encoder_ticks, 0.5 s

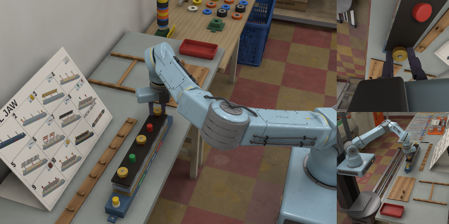R joints -44 71 -88 93 38 105 156, 605 22 110, 0 1 -100, 84 54 0, 27. Torso joints 505. Base. Camera 238 988 1003, 25 -71 -66, -94 -33 0
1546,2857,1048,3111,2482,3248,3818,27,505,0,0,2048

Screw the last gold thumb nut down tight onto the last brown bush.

1539,2917,977,3116,2489,3341,3931,17,505,0,0,2048
